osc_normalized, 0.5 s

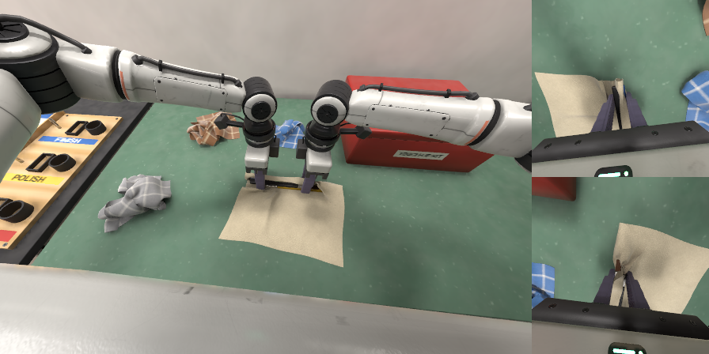R 449 -78 818, 0 0 -100, -100 1 0, 27. L 451 52 816, 0 -1 -100, 100 -1 0, 26. Base. Head 6 54. Camera 142 7 1268, 58 6 -81, 10 -99 0

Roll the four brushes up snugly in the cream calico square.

[0.000, -0.012, 0.001, 0.000, 0.000, 0.000, 0.38, -0.002, 0.008, 0.004, 0.011, 0.011, 0.000, 0.30, 0.000, 0.000, 0.000, 0.000, 0.000]
